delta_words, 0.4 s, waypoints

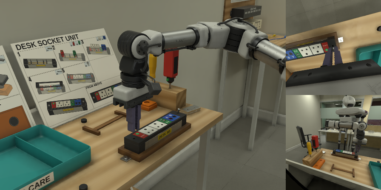R -22 392 801, -1 100 1, -62 0 -78, 8. Base. Camera 1281, 0 35 94, 100 -1 0

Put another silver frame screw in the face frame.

R right 1 down 5 away 1 tipaway 0 close 2 B500500500
